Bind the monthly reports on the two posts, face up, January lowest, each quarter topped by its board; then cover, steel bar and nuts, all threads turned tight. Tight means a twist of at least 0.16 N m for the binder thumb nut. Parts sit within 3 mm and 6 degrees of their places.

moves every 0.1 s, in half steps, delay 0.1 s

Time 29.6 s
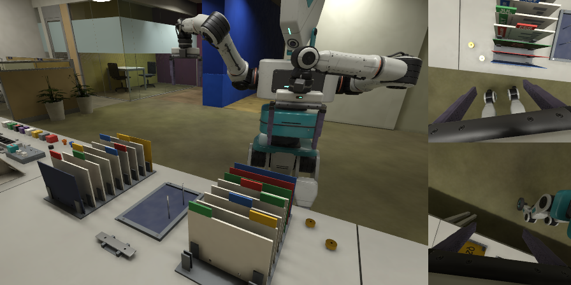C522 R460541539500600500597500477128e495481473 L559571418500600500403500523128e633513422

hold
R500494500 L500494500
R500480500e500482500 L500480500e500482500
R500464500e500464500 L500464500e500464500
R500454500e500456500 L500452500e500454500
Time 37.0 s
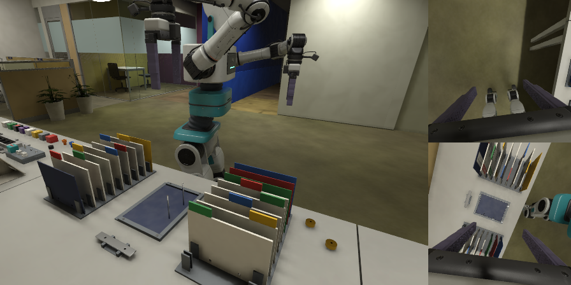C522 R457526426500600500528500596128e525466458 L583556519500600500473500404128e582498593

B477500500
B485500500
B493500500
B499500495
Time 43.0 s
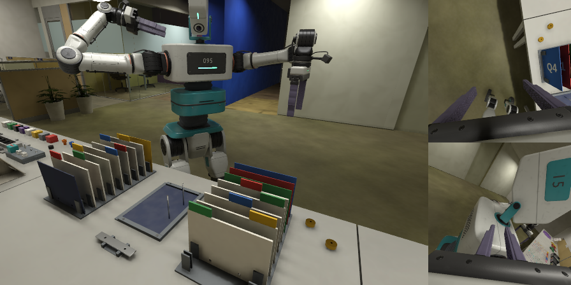C522 R438479540595529509522455414027e353510481 L576556469500600500448500415128e595502540

R549484403521528512500
R546494401522528514500
R543504400522526514500
R540512399523524516500
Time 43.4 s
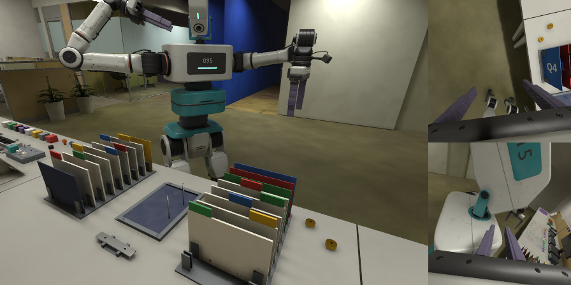C522 R449477519592539495507472404027e348510496 L576556469500600500448500415128e595502540

R537518401525524515500
R535524401524524513500
R536530403523524511500
R536534403523524511500
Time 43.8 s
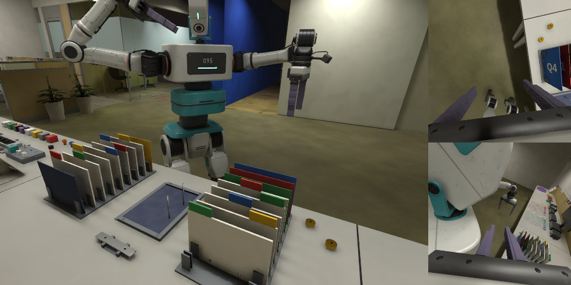C522 R457482497585551488492490401027e347502503 L576556469500600500448500415128e595502540

R534538404522522509500e510446517
R532540405521522508500
R530542406520522504500
R531544408518522500500
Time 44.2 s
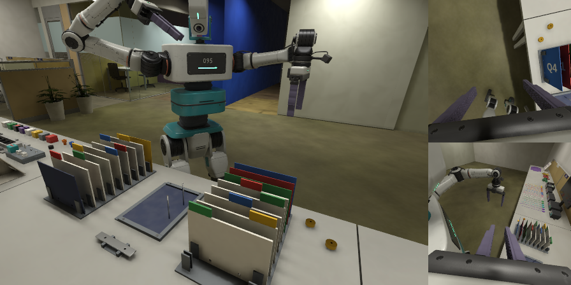C522 R464491476578561484476505403027e349490506 L576556469500600500448500415128e595502540

R531546408515524499500
R530548408514524498500
R530550410511524495500
R528552409507524492500
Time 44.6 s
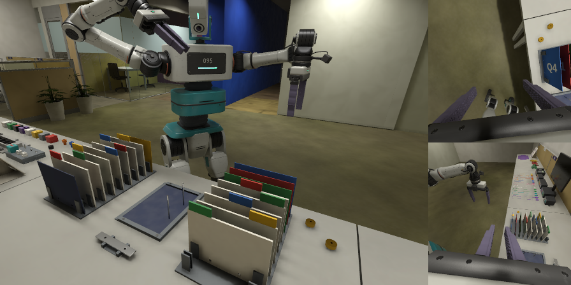C522 R471502456575563479461517410027e354480503 L576556469500600500448500415128e595502540

R526554410504522489500
R522556412503522488500
R519560414500522487500
R512562414496520486500
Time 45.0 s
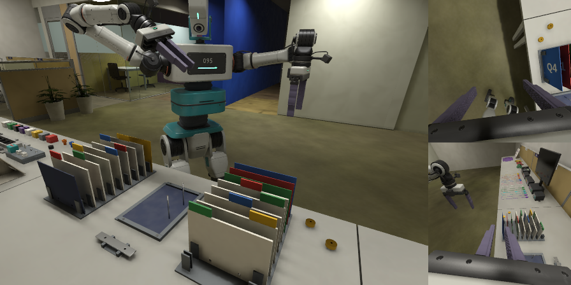C522 R476515436574560469448523418027e360473496 L576556469500600500448500415128e595502540

R505566418493520486500
R498570421491518486500
R486572429489516485500
R474574432487516486500
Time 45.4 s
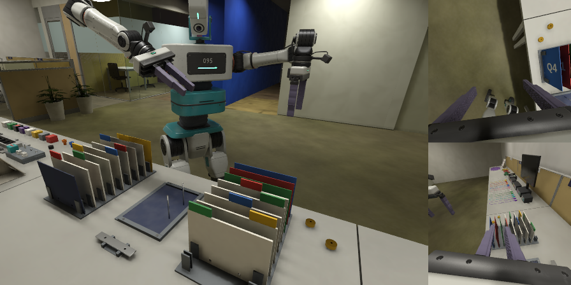C522 R476531419574551457440524424027e367467488 L576556469500600500448500415128e595502540

R462576443485516487500e535496452
R449576453481516489500
R436574468478518491500
R426572484474518492500
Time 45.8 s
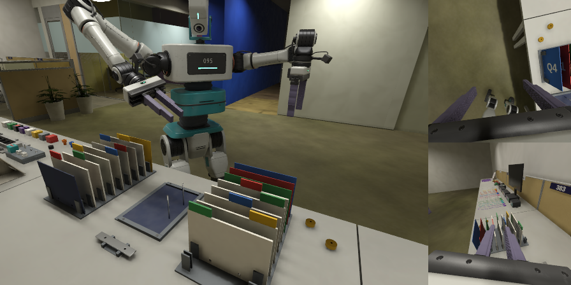C522 R466548408573539443433520428027e374468478 L576556469500600500448500415128e595502540

R419564501473518495500
R413556513474516497500e470558488
R411544527478514500500e480540494
R412534538480510501500e483526501
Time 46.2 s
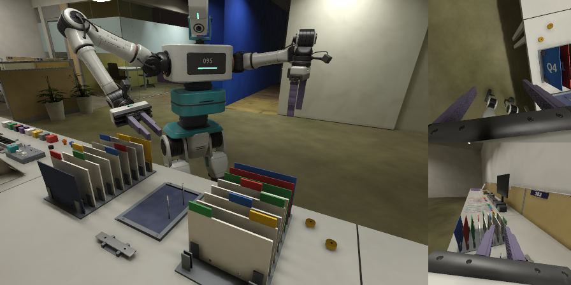C522 R451560408567525430426511433027e369480473 L576556469500600500448500415128e595502540

R412520548483506501500e493508503 L500500500
R410512554486502504500e502494504
R412506557490498507500e509484500
R416502560494496507500e513482498
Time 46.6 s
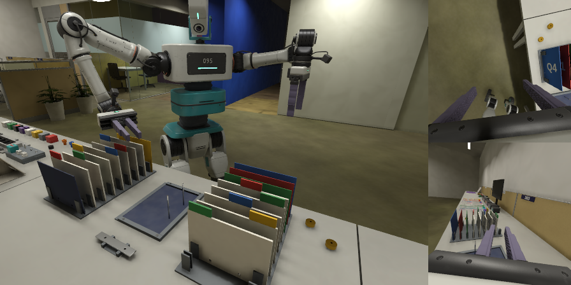C522 R428566420563517424423500436027e367482473 L576556469500600500448500415128e595502540

R417502564499492507500e514480498
R418502565502488510500e517482494
R416502565506486513500e518484491
R416502565509484514500e517488490
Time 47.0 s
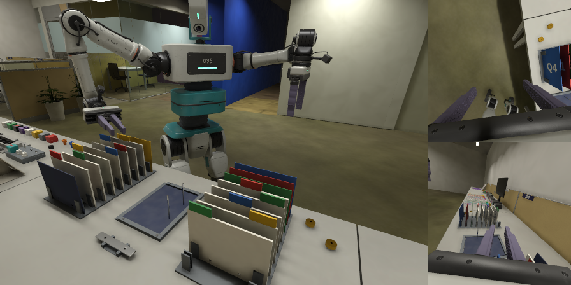C522 R410567434567522429428494431027e370478472 L576556469500600500448500415128e595502540

R416502566513484514500
R416502566516484515500
R416506565517482516500
R413510564517482516500
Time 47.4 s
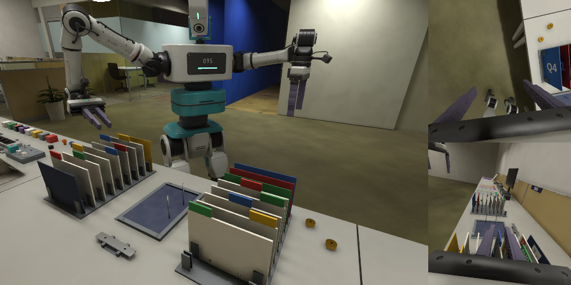C522 R391567449571536440438494422027e373476470 L576556469500600500448500415128e595502540

R412518562516484515500
R413526559515484513500
R418544550513486509500
R426564540510490506500
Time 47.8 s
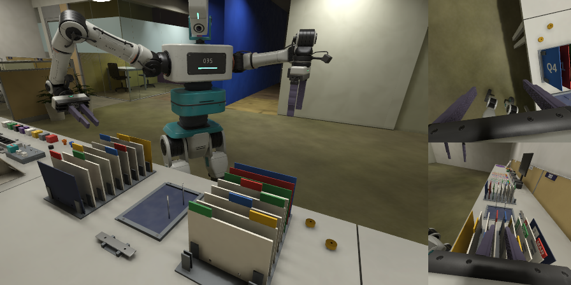C522 R372571463574550454449498414027e370482470 L576556469500600500448500415128e595502540

R448584527506492504500
R473592513
R490562502500498500500
hold
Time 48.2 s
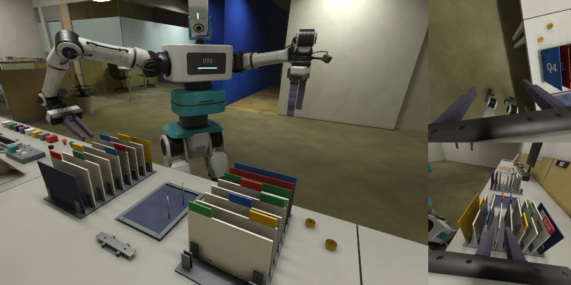C522 R363588468575552461453501412027e360497474 L576556469500600500448500415128e595502540

R501502497
hold
hold
hold
hold
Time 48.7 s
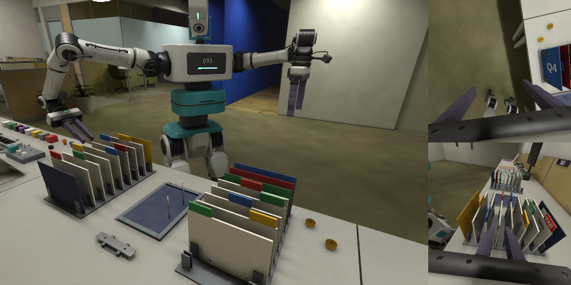C522 R363589468575553461453500411027e359499474 L576556469500600500448500415128e595502540

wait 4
R505522497
R509544496
R511552495500502500500
R513550494
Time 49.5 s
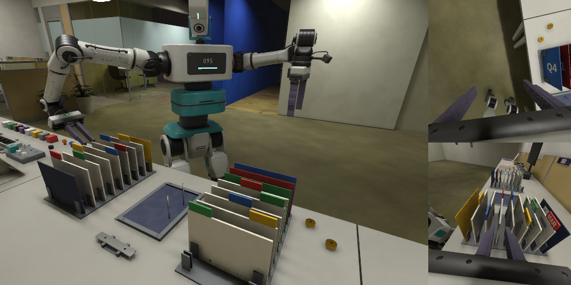C522 R364594468575553461453500411027e358502475 L576556469500600500448500415128e595502540

R520538491
R526526485
R530520484501500502500
R528518484
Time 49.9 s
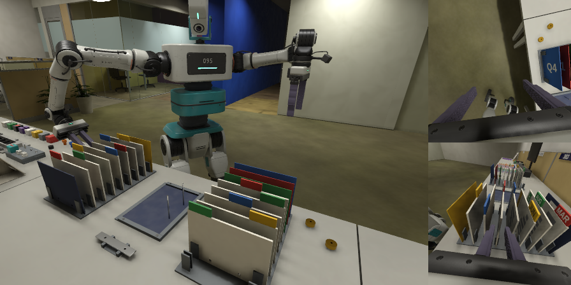C522 R368602465575553460453500412027e357505476 L576556469500600500448500415128e595502540

R516512492
hold
hold
R500500500500500500473
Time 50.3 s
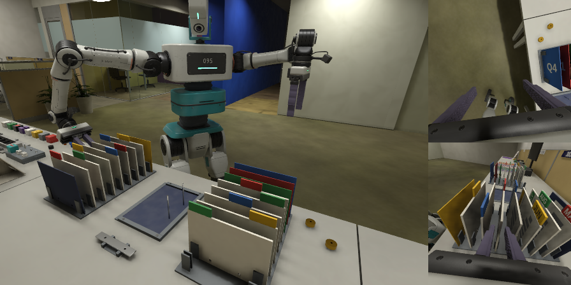C522 R372605463575553460453500412027e357505476 L576556469500600500448500415128e595502540

hold
hold
hold
hold
